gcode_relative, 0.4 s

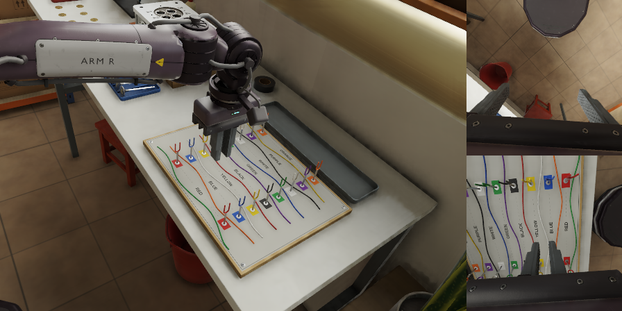R 380 -592 890, -1 0 -100, -71 71 1, 14. L 371 -63 1051, 0 0 -100, 0 100 0, 110. Camera -133 -652 1354, 74 5 -67, 18 -98 12

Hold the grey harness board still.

T1 G91 G1 X38.8 Y5.3 Z-46.9
T2 G91 G1 X0.4 Y-0.2 Z-0.1
